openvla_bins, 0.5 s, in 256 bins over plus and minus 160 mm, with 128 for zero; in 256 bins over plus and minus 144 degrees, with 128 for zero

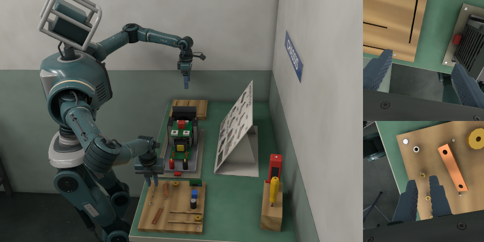R -116 250 1446, 8 79 61, 99 0 -13, 18. L 30 -198 1855, 5 86 51, -11 51 -85, 84. Base. Camera 995, -4 -86 -51

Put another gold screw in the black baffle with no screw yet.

128 142 139 128 128 128 42 128 128 128 128 128 128 195 128 128 128
